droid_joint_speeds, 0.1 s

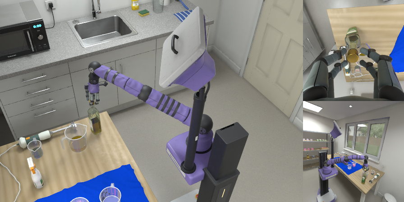R joints -49 65 -41 21 45 92 -143, 563 493 1092, 1 18 -98, -100 3 -1, 32, tips 18 -24 147, 18 24 146, -18 24 147, -18 -24 147. Torso joints 581. Camera -876 835 2458, 64 -34 -69, -46 -89 2

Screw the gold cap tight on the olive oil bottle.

[0.20, 0.22, 0.05, -0.56, 0.05, 0.20, 0.19, 0.75, 0.000, 0.000, 0.000, 0.000, 0.000, 0.000, 0.000, 0.000, 0.000, 0.000, 0.000, 0.000, 0.000]
